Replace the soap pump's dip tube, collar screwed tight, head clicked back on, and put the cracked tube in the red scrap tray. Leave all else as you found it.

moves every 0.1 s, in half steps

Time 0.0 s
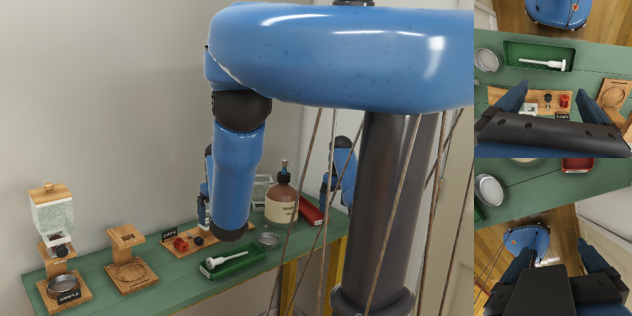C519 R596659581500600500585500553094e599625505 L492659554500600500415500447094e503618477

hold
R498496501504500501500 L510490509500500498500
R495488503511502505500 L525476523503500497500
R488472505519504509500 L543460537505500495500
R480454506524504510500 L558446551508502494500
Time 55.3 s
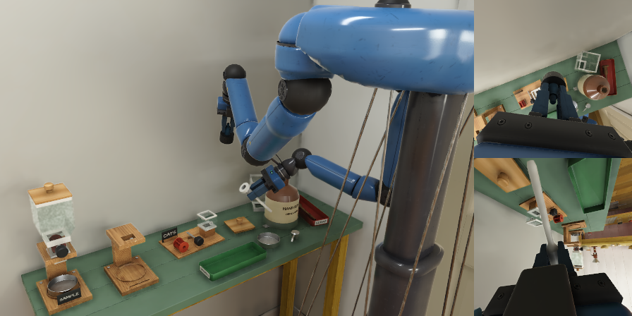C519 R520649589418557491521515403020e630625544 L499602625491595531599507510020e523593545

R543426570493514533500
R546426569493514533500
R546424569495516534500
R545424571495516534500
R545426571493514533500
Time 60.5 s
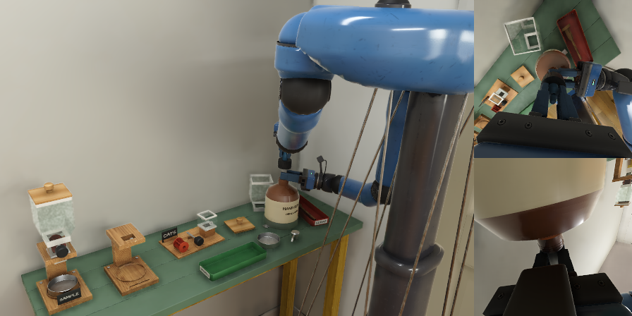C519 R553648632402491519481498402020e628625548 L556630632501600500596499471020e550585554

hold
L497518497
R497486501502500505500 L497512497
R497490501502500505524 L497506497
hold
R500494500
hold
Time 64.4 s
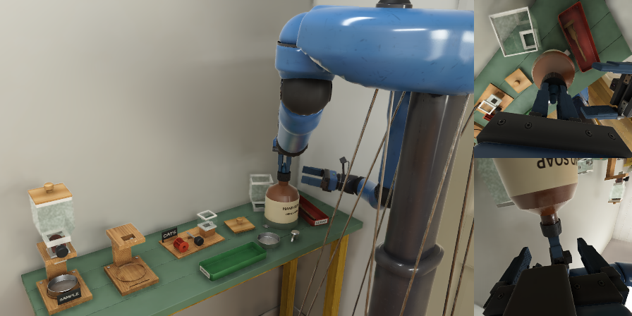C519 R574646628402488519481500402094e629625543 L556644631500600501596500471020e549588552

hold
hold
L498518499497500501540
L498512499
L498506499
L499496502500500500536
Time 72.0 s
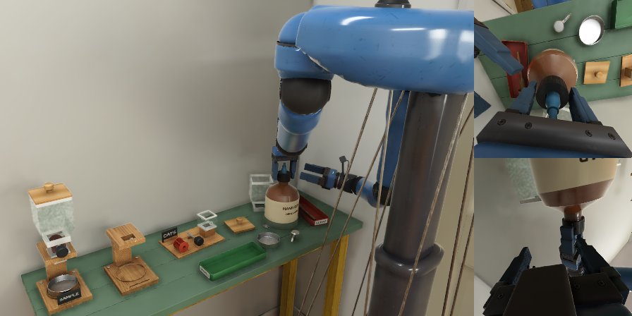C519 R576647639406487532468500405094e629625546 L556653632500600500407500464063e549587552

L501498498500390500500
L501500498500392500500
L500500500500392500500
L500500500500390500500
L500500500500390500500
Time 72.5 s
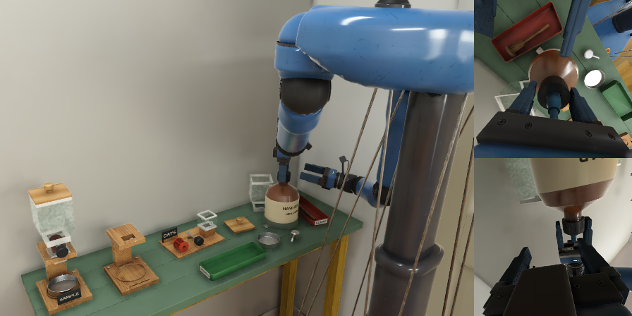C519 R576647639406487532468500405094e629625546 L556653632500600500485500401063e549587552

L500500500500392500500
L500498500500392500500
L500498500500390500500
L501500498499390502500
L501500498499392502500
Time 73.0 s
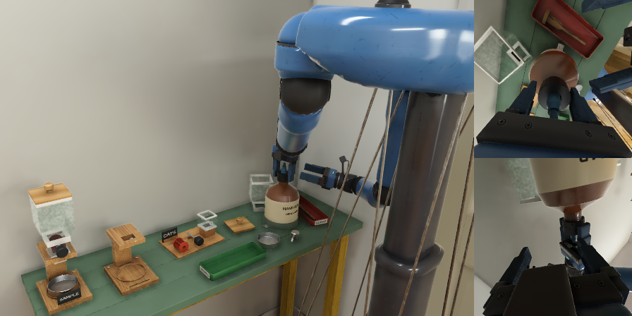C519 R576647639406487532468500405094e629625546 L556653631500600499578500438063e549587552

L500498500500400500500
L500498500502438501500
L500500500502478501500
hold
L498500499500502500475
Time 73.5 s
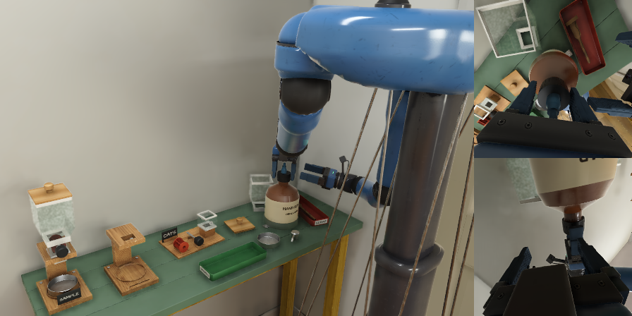C519 R576647639406487532468500405094e629625546 L556653632500600500596500472063e550588552

hold
hold
hold
hold
hold
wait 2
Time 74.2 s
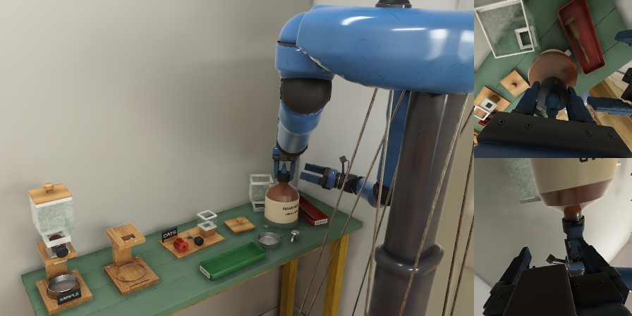C519 R576647639406487532468500405094e629625546 L556653631500600500596500471052e550588552

hold
hold
R499498497
R498496495
hold
R499500497
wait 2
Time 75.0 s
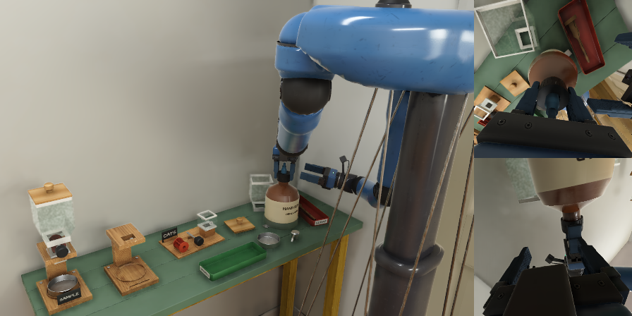C519 R576646639406487532468500405094e629625545 L556653631500600500596500471052e550588552

L496498501500546500500
L496500501500592500500
L496500501500608500500
L496500501500610500500
L496500501500610500500
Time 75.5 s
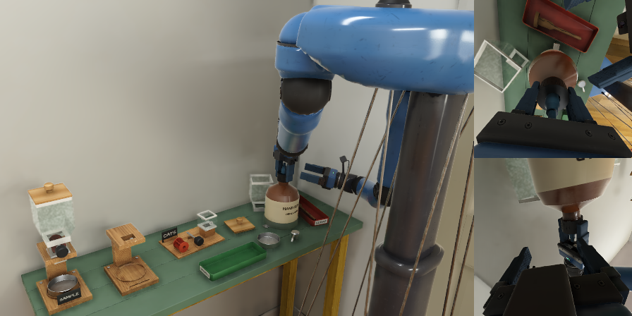C519 R576646639406487532468500405094e629625545 L556653631500600500549500413052e550588552

L496500501500610500500
L496500501500610500500
L495500502500610500500
L495500502500610500500
L495500502500610500500
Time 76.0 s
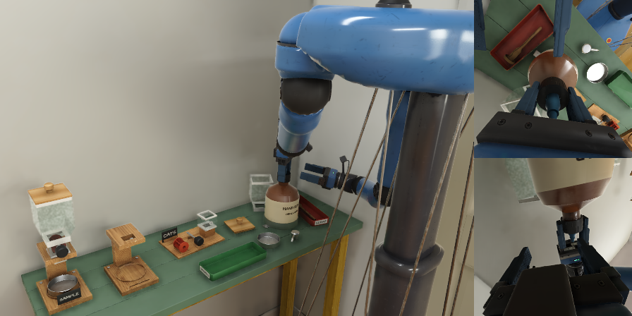C519 R576646638406487532468500405094e629625545 L556653631500600500450500414052e550588552

L495500502500610500500
L495500502500610500500
L495500502500610500500
L495500502500610500500
L497500503500610500500
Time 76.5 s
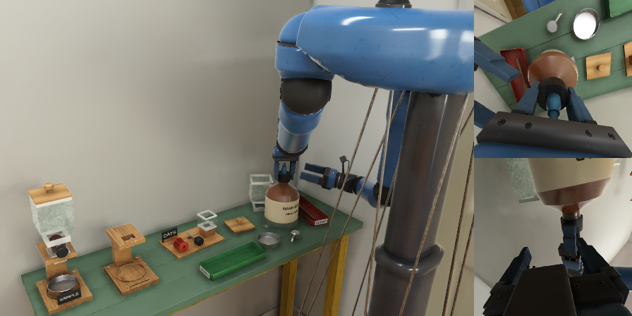C519 R576646638406487532468500405094e629625545 L556653631500600500400500500052e550588552

L497500503500610500500
L497500503500612500500
L497500503500610500500
L497500503500610500500
L497500503500610500500
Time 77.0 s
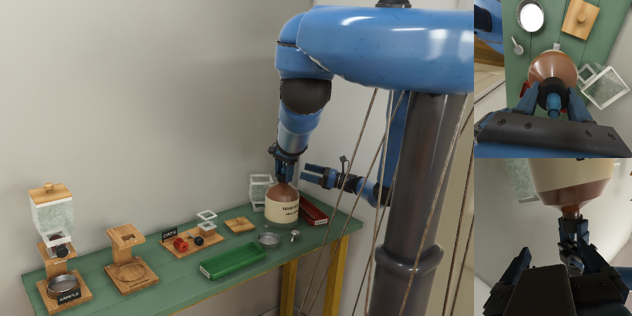C519 R576646638406487532468500405094e629625545 L556653631500600500450500587052e550588552

L497500503500610500500
L497500501500610500500
L497500501500610500500
L497500501500610500500
L497500501500610500500
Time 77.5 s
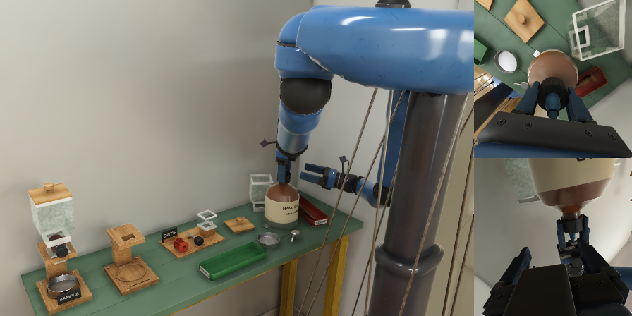C519 R576646639406487532468500405094e629625545 L556653631500600500550500587052e549588552

L497500501500610500500
L497500501500610500500
L497500501500604500511
L497500501500564500500
L497498501500522500500
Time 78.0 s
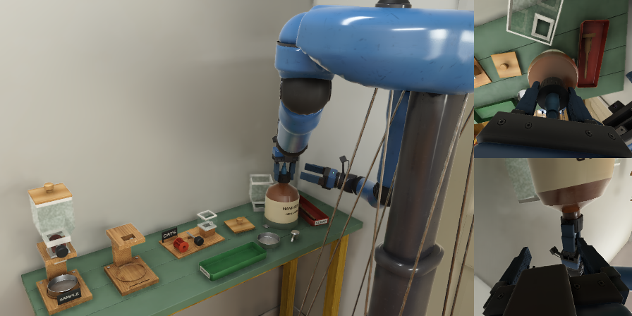C519 R576646639406487532468500405094e629625545 L556654631500600500598500518052e550588552

hold
hold
L498500499
L501500498500494500500
L501500498500458500500
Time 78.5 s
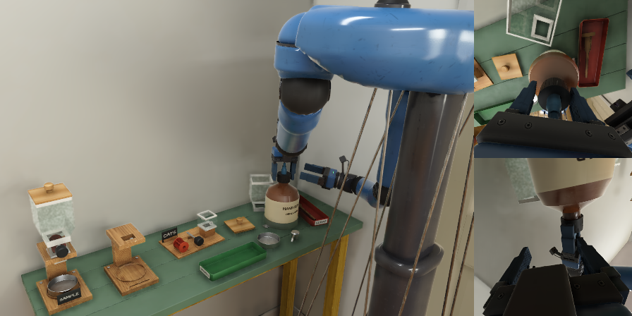C519 R576646639406488532468500405094e629625545 L555654632500600500599500514063e549588552

L500498500500418500500
L500500500500400500500
L500500500500398500500
L500500500500398500500
L500498500500398500500
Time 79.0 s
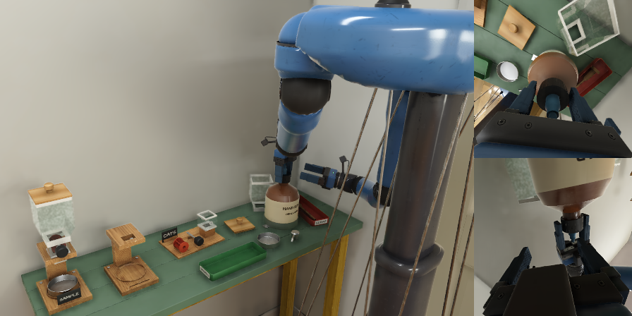C519 R576646639406487532468500405094e629625545 L556654632500600500550500587063e549588552

L500498500500398500500
L501498498500398500500
L501500498500398500500
L500500500500398500500
L500500500500398500500
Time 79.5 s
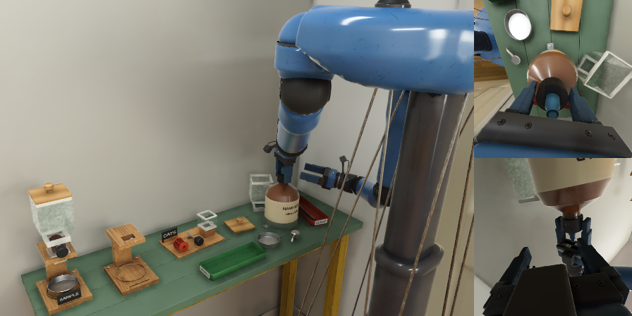C519 R576646639406487532468500405094e629625545 L556653631500600500456500590063e549588552

L500500500500406500500
L500500500500442500500
L500498500500480500500
hold
L500500500500500500475
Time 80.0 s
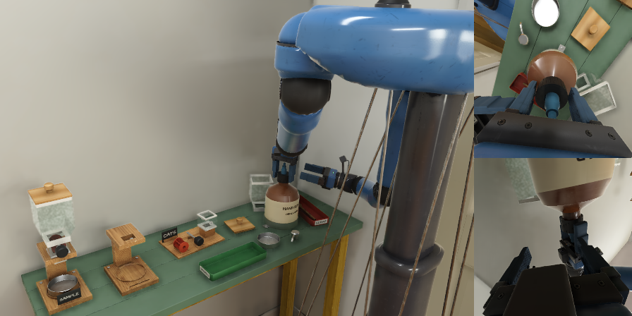C519 R576646639406487532468500405094e629625545 L556653632500600500420500561063e549588552

hold
hold
L501498498
hold
hold
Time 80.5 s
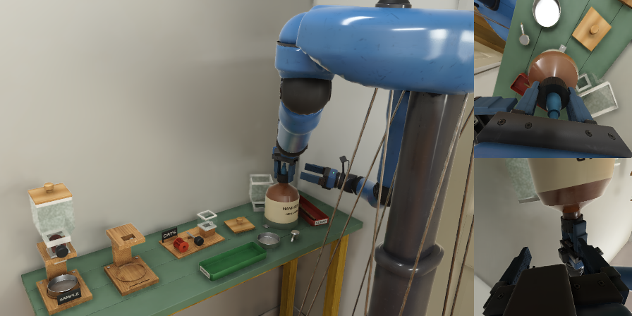C519 R576646639406487532468500405094e629625545 L556654631500600500420500561052e550588552

hold
hold
L497498501500538500500
L497498501500576500500
L497498501500590500500
L497498501500590500500
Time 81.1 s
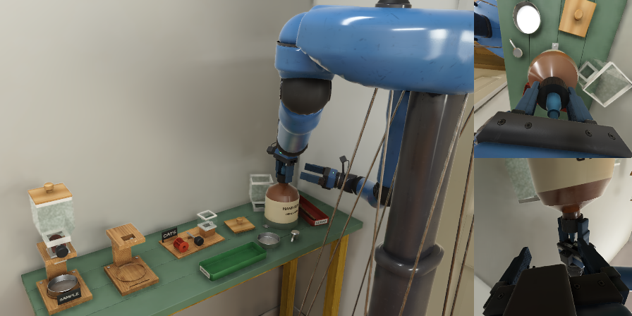C519 R576646639406487532468500405094e629625545 L556654631500600500455500589052e550588552

L497498501500590500500
L495498502500588500500
L495498502500572500500
L497498503500554500500
L497498503500548500500
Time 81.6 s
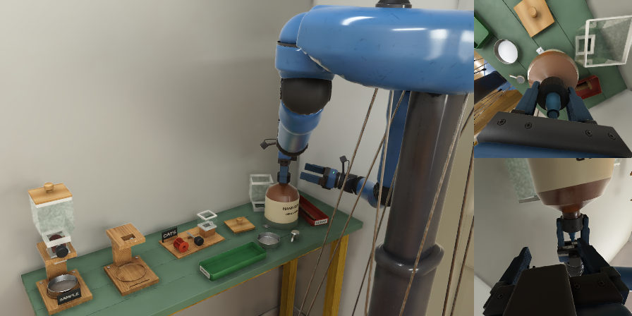C519 R576646638406487532468500405094e629625545 L556654631500600500525500597052e550587552

L497498501500546500500
L497498501500544500500
L497498501500546500500
L495498502500552500500
L500500500500490500500
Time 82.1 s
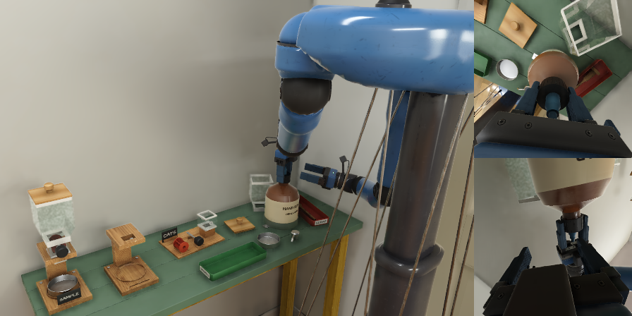C519 R576646639406487532468500405094e629625545 L556654631500600500555500583052e550588552

hold
hold
hold
hold
L500500500500504500500
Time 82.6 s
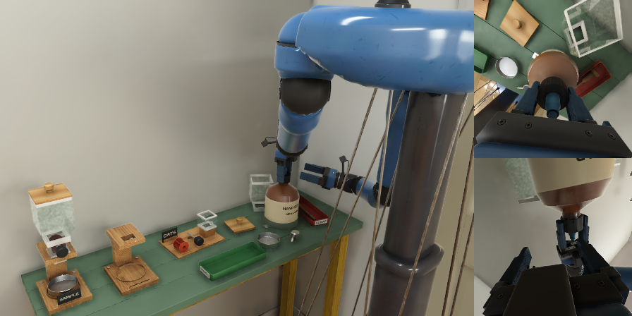C519 R576646639406487532468500405094e629625545 L556654631500600500551500586052e550588552

L498500499500514500500
L498500499500516500500
hold
hold
L500500500500514500511
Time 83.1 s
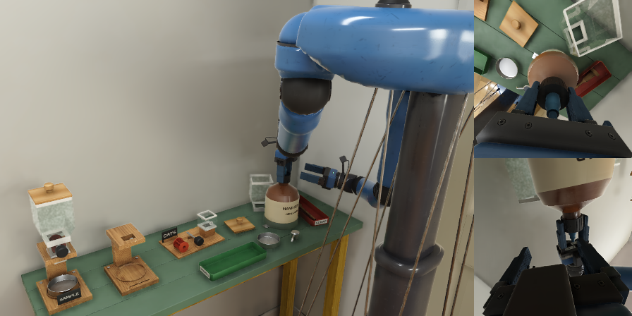C519 R576646639406487532468500405094e629625545 L556654631500600500553500585052e550588552

hold
hold
hold
L500498500498506499500
L500484500500494500500
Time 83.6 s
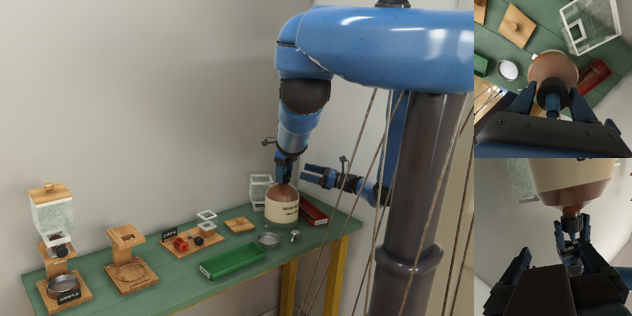C519 R576646639406487532468500405094e629625545 L556654631500600500557500583063e550588552

L500468500500484500500
L499454497500476500500
L498440499500468500500
L498436499500464500500
L498436499500464500495
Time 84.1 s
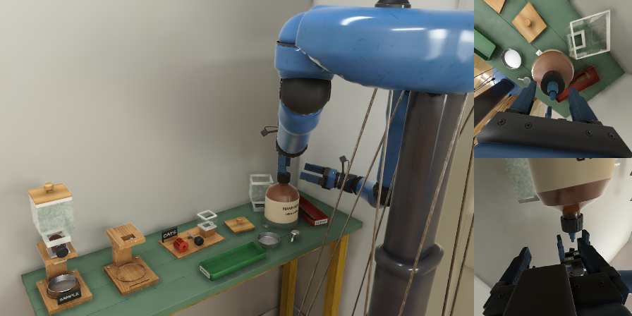C519 R576646639406487532468500405094e629625545 L556640631500600500534500594063e549588552

L494444498498464499500
L487454494498464499500
L476474483500462500500
L466494476499462502500
L466506471499464502500
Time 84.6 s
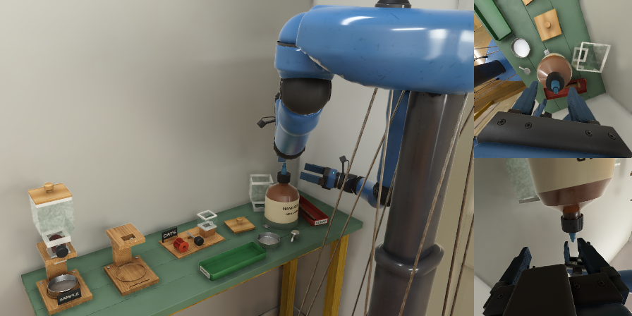C519 R576646639406487532468500405094e629625545 L551631628500600500499500600058e547590550

L470510471500464500500
L480520467500464500500
L492528468500464500500
L504538463499464502500
L513546462499464502500
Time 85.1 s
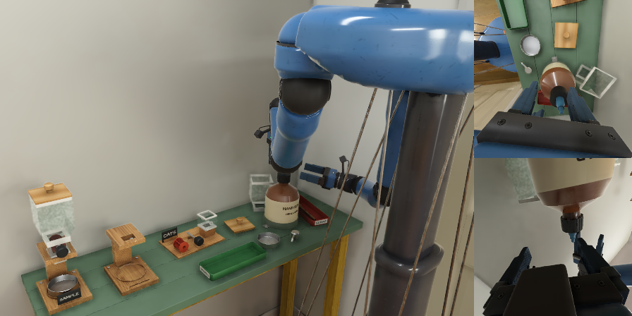C519 R576646639406487532468500405094e629625545 L546637619499600500464500593058e545599542

L519552462500464500500
L522552461500464500500
L522554461500464500500
L525558464500464500500
L529560466500464500500
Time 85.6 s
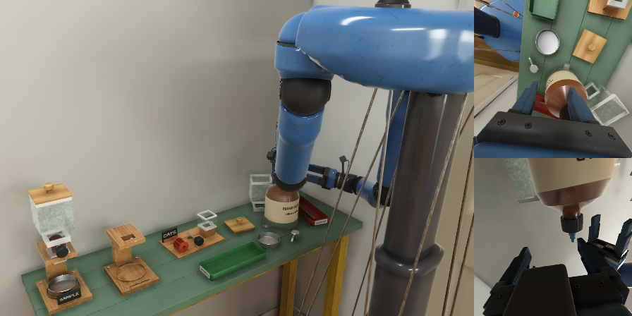C519 R576646639406487532468500405094e629625545 L553652609499600500434499575058e547609530

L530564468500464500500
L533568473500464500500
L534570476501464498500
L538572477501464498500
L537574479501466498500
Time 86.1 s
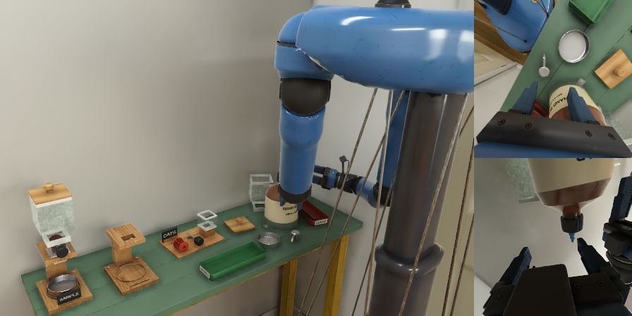C519 R576646639406487532468500405094e629625545 L562672601499600499412500547058e550613522

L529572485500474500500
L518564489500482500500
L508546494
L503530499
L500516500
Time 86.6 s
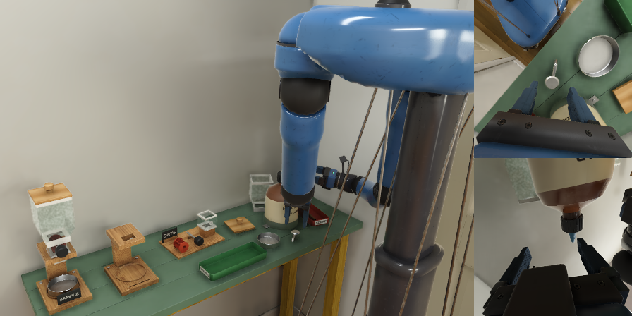C519 R576646639406487532468500405094e629625545 L566687598500600499406500534058e552614522

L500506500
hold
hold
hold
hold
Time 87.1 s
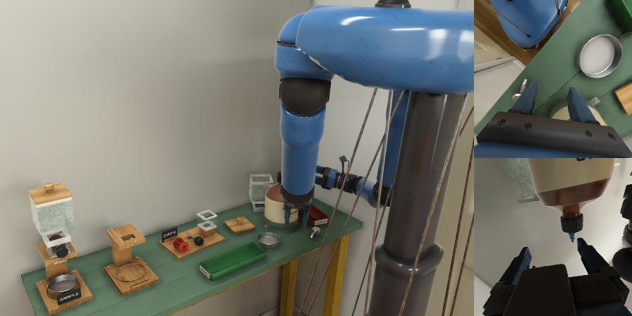C519 R576646639406487532468500405094e629625545 L567688599500600499406500534058e552614522

R504500514500506500500 L517500506503498499500
R507500528500514500500 L538500513507498498500
R511500542500522500500 L557498520510498497500
R515498554500528500500 L570498524510498495500
R517498561500530500500 L568498524510500497500
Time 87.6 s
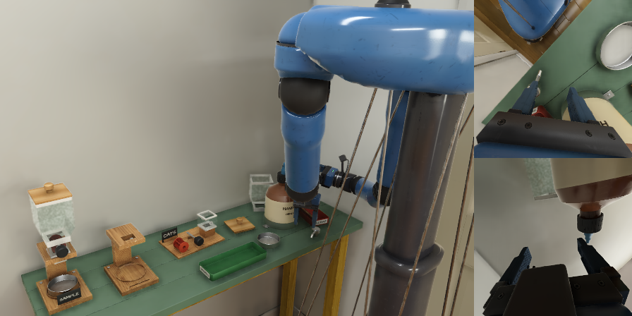C519 R578646648412487546454500411094e629625546 L578688603502600506406500533058e556612524

R516500558500530500500 L557498520508500496500
R514500551500526500500 L540500514505498498500
R513498543500522500500 L524498510505498498500
R508498530500516500500 L511498504
R505500517500510500500
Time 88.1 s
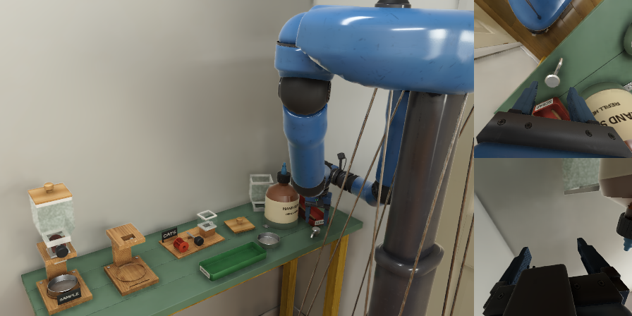C519 R582646661424487564435500424094e629625548 L588688606504599511405500532058e560609527

R502500507 L500500500
hold
hold
hold
L503514499500502500500
L503516499
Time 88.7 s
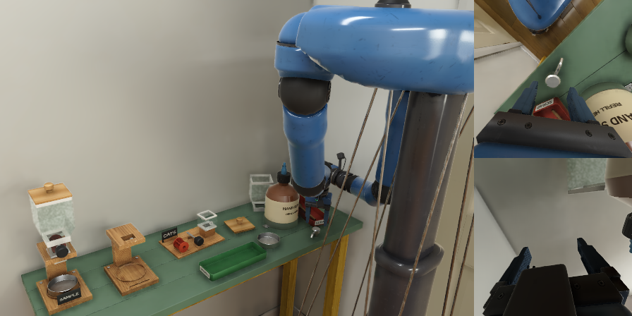C519 R582646662426487566434500425094e629625549 L588688606504599511405500532058e561609527

hold
hold
hold
L500508500500508500500
L500514500502516501500
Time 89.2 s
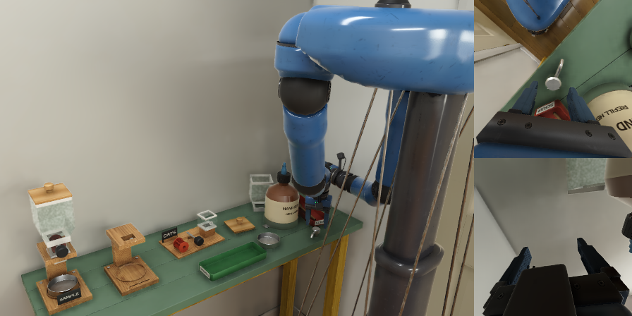C519 R582646662426487566434500425094e629625549 L588691606504599511407500537058e561608528

L501518498502520501500
L503522499502522501500
L502524501503518499500
L500526500501510498500
L500526500500504500500
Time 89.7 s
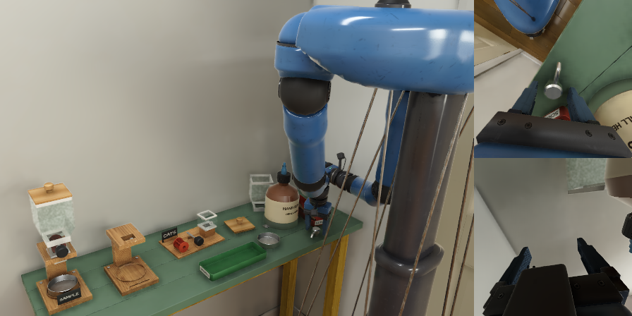C519 R582646662426487566434500425094e629625549 L589698606506599511414500550058e561607530

L500524500
L500514500
L500504500
hold
L500498500500500500460
L500498500
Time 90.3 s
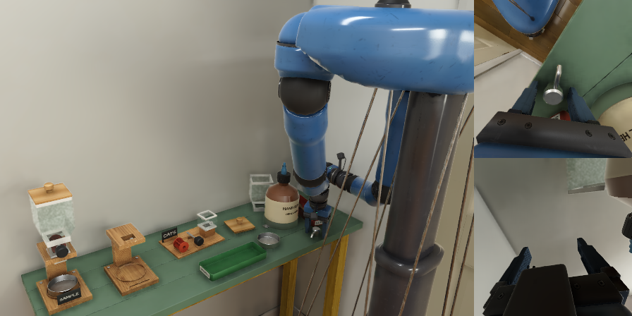C519 R582646662426487566434500425094e629625549 L589701606506599511414500550058e562605533

hold
hold
hold
hold
hold
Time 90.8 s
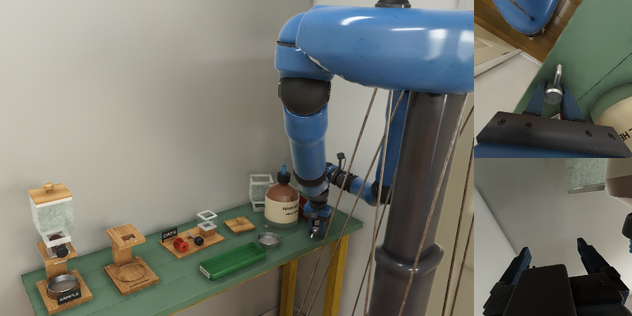C519 R582646662426487566434500425094e629625549 L589701606506599511414500550032e562605533

hold
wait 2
L500478500
L498450499500496500500
L494426500500486500500
L491410501500474500500
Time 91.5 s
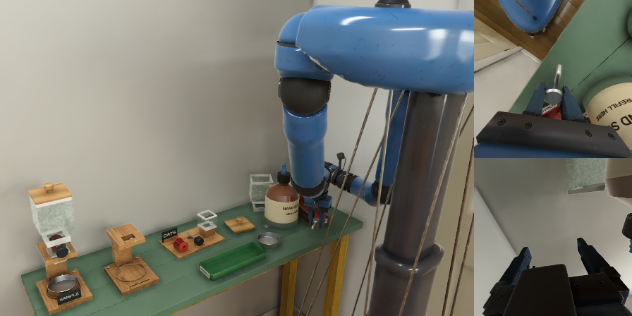C519 R582646662426487566434500425094e629625549 L588688606506599512410500544032e560609527

L489404502500468500500
L489404502500464500500
L490404505498464499500
L488404504497464501500
L488402504499462502500
